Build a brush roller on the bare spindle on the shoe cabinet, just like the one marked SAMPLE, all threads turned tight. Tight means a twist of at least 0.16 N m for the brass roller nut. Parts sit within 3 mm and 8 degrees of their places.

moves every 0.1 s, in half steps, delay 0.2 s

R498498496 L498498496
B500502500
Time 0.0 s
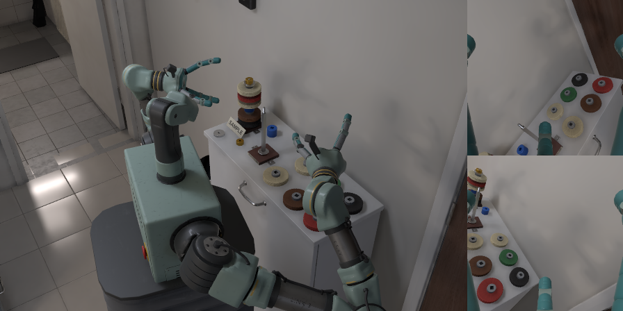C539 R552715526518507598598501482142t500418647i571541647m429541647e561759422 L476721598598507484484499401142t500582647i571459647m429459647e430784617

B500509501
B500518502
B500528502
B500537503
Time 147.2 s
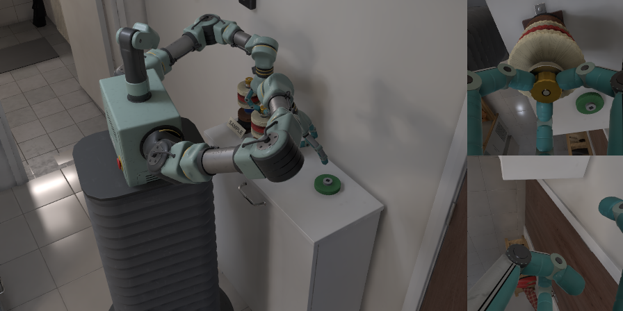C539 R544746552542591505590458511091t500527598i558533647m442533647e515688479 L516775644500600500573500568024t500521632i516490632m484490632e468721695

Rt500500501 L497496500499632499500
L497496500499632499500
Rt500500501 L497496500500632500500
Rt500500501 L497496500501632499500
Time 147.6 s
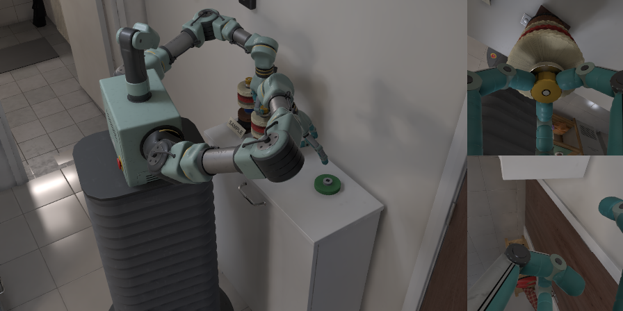C539 R544746552542591505590458511091t500527597i558533647m442533647e515688479 L516775645500600500600500509023t500521632i516490632m484490632e467716695

Rt500501502 L497496500501632499500
L499496501500632500500
L499496501500632500500
Rt500499498 L499496501500618500500e500490494
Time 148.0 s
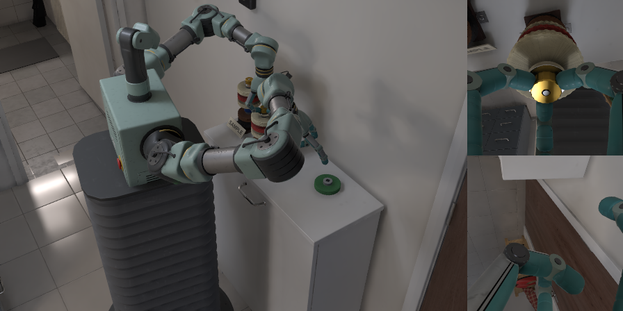C539 R544746552542591505590458511092t500527599i558533647m442533647e515688479 L516775645500600500572500431023t500521632i516490632m484490632e467712695

Rt500499497 L497496500500594500500
L497496500500570500500
L497496500500554500500
L497496500500550500500
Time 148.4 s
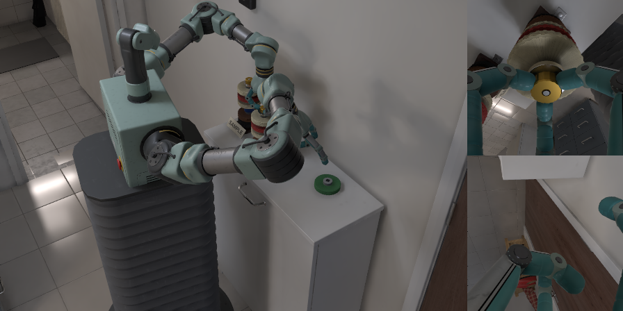C539 R544746552542591505590458511092t500527599i558533647m442533647e514689479 L517775645500600500512500401023t500521632i516490632m484490632e466709694

L497496500500548500500
Rt500500501 L497496500500548500500
L497496500500548500500
L497496500500548500500
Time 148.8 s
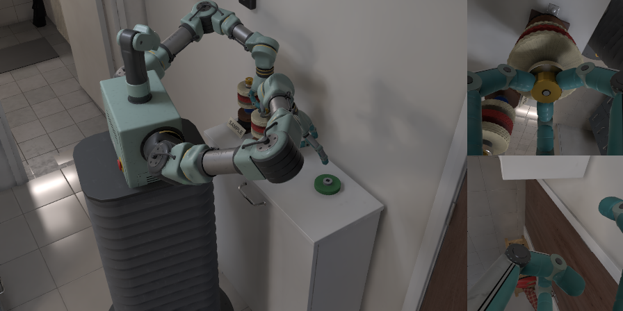C539 R544746552542591505590458511091t500527597i558533647m442533647e514689479 L517775645500600500485500401024t500521632i516490632m483490632e466708693

Rt500500502 L497496500500550500500t500490494i489509492
L497496500499550499500
Rt500501502 L497496500499550499500i490511492m515504491
L497496500499544499500
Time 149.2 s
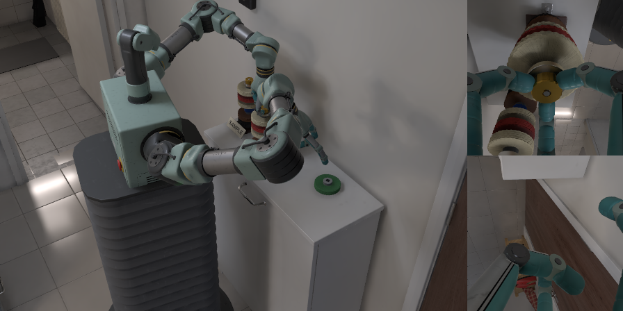C539 R544746552542591505590458511092t500527599i558533647m442533647e514689479 L517775645500600500455500411024t500521632i515488632m481492632e466707693

Rt500500498 L497496500500534500500
Rt500499497 L497496500500524500500t500490493i491513491m516502491
L497498500500518500500
L497498500500518500500i492515491m515502492
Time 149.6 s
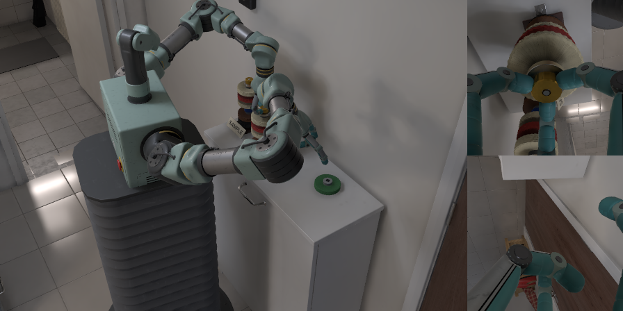C539 R544746552542591505590458511092t500528601i558533647m442533647e514689479 L517775645500600500436500423024t500521632i514487633m482492632e466706693

L497496500500518500500
L497496500500524500500
L499496499500532500500
Rt500500501 L499496499500536500500i493516491m514502493
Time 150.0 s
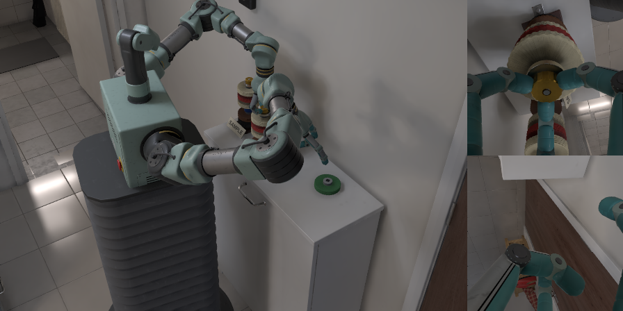C539 R544746552542591505590458511091t500527598i558533647m442533647e514689479 L517775645500600500427500432024t500521632i514487632m483491631e466706693

L499496499500532500500
Rt500501502 L499498499500524500500
L497498500500520500500
Rt500501502 L497498500500518500500
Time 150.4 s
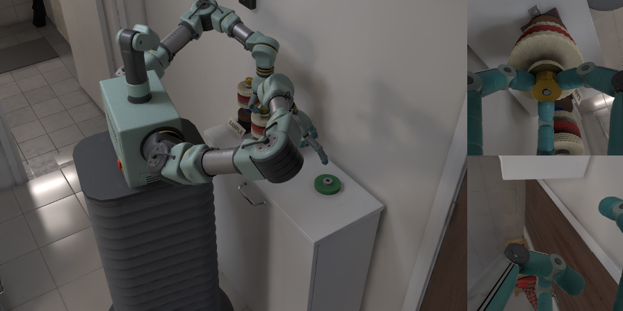C539 R544746552542591505590458511091t500527598i558533647m442533647e514689479 L517775645500600500416500445024t500521632i516490632m483491632e466705693

Rt500500501 L497498500500518500500
Rt500499498 L497498500500518500500
Rt500499497 L497498500500520500500
L497498500500498500500i492514492m516500492
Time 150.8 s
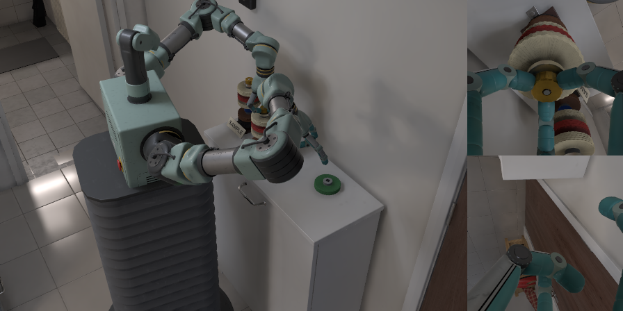C539 R544746552542591505590458511092t500528600i558533647m442533647e514689479 L517775645500600500411500454024t500522632i516489632m482491632e466705692

hold
hold
hold
Rt500500501
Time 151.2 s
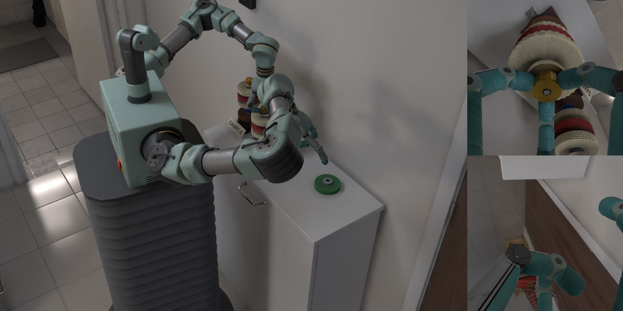C539 R544746552542591505590458511091t500527597i558533647m442533647e514689479 L517775645500600500411500455024t500522632i516489633m483491632e466705692

L497498500500504500500
Rt500500501 L499498499500510500500
Rt500500501 L497498497500516500500
Rt500501502 L497498497500522500500m512506493
